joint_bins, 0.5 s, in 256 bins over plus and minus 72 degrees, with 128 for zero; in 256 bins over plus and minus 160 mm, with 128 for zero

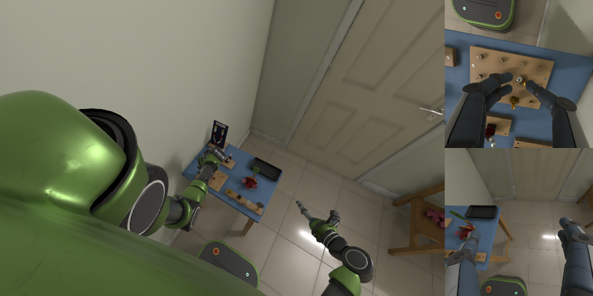R joints 16 -23 120 58 -78 44, 465 -189 275, 76 11 -64, 14 -99 0, 126, tips 0 -75 146, 12 74 147, -12 74 147. L joints 14 5 71 -39 -78 -92, 439 372 58, -9 -5 -99, -9 100 -4, 20, tips 0 19 145, 12 -18 147, -12 -18 147. Torso joints 810. Base. Head 32 56. Camera 93 39 1024, 47 30 -83, 54 -84 0

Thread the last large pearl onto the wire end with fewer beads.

128 128 128 128 128 128 255 128 128 128 128 128 128 128 128 128 128 131 116 127 135 134 40 128 128 128 128 128 128 128 128 128 128 128 128 128 128 128
